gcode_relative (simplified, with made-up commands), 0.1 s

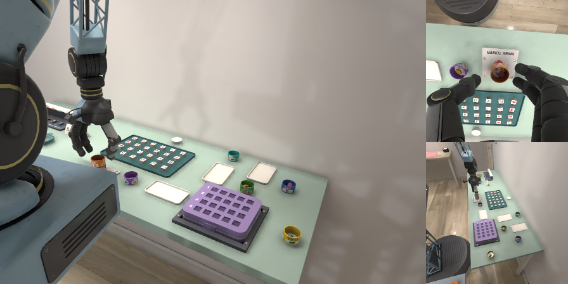R 551 211 93, 1 0 -100, 16 99 0, 66, tips 0 -45 176, 30 44 178, 0 44 178, -30 125 157. Camera -148 -350 552, 87 23 -44, 29 -96 6

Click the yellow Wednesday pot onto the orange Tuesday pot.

G91 G1 X-2.4 Y-19.8 Z8.3 A0.1 B0.2 C-1.0 S65.5
